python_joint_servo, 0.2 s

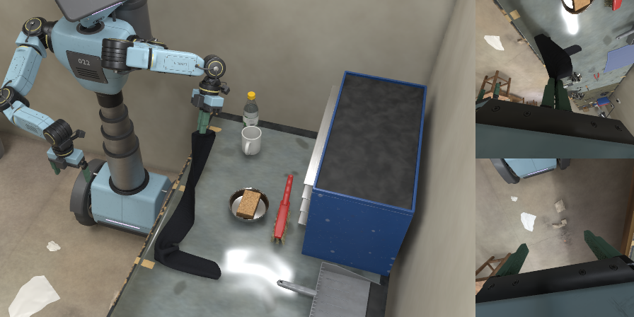R joints 73 -4 -74 72 -112 101 -108, 448 82 168, 0 0 -100, 0 100 0, 110. L joints 126 -2 87 119 84 93 26, 295 524 378, 53 -5 -85, 52 80 28, 4. Torso joints 278. Camera 1439 1000 1569, -65 -20 -73, -30 96 0
right.servo_j([1.278, -0.069, -1.286, 1.258, -1.949, 1.758, -1.893])
right.gripper.move(0.110)
left.servo_j([2.194, -0.039, 1.519, 2.081, 1.466, 1.629, 0.463])
left.gripper.move(0.004)
torso.move(0.278)

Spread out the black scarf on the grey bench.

right.servo_j([1.279, -0.068, -1.285, 1.259, -1.948, 1.759, -1.892])
left.servo_j([2.276, -0.097, 1.478, 2.041, 1.451, 1.668, 0.430])
torso.move(0.277)
